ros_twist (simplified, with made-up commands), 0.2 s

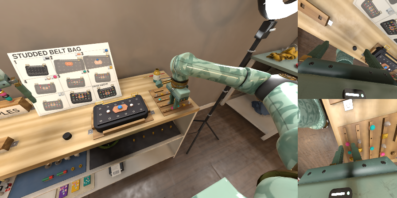R 476 -280 892, 0 1 -100, 100 0 0, 25. L 563 308 1021, 0 0 -100, 35 -94 0, 110. Base. Camera 184 -30 1281, 67 -27 -70, -37 -93 0

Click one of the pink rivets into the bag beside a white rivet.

right_twist: {linear: {x: 0.000, y: 0.000, z: 0.000}, angular: {x: 0.00, y: 0.00, z: 0.00}}
right_gripper: {position: 0.025}
left_twist: {linear: {x: 0.000, y: 0.000, z: 0.000}, angular: {x: 0.00, y: 0.00, z: 0.00}}
left_gripper: {position: 0.110}
cmd_vel: {linear: {x: 0.000, y: 0.000}, angular: {z: 0.00}}
